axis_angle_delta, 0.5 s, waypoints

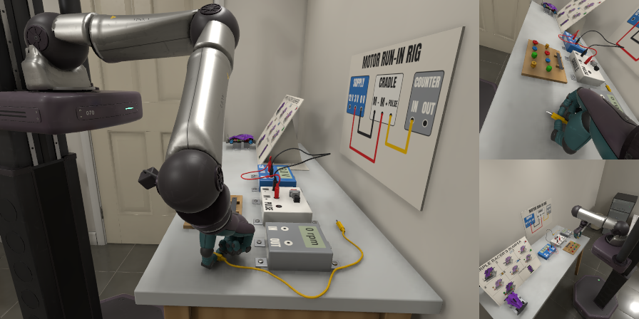R 468 -85 -3, -12 3 -99, 21 98 0, 1, tips 17 34 106, 18 57 108, 6 43 75, -10 40 66, -21 39 60. Base. Camera 628 -470 315, -28 92 -28, 95 30 1

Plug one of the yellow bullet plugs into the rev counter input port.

position: 0.0 0.0 0.0; gripper: 0.1; thumb: 0.1 0.5 -0.3; index: 0.1 -0.5 -0.3; middle: 0.0 0.0 -0.3; ring: 0.0 0.0 -0.3; little: 0.0 0.0 -0.3
